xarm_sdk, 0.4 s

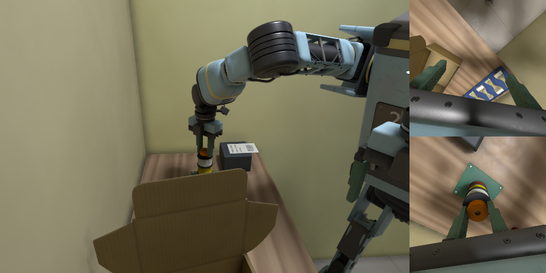R 340 -527 137, 0 0 -100, -26 97 0, 35. L 429 52 336, 0 1 -100, 0 100 1, 110. Camera 813 119 602, -53 -72 -45, -81 59 1
right.set_servo_cartesian([339.6, -527.2, 136.6, -180.0, 0.0, -165.1])
right.set_gripper_position(268)
left.set_servo_cartesian([428.9, 51.5, 336.2, 179.5, 0.0, -179.9])
left.set_gripper_position(850)

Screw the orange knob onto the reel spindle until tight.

right.set_servo_cartesian([341.1, -528.2, 136.5, -179.9, 0.4, -215.6])
right.set_gripper_position(3)
left.set_servo_cartesian([429.1, 51.6, 336.1, 179.5, 0.0, -179.9])
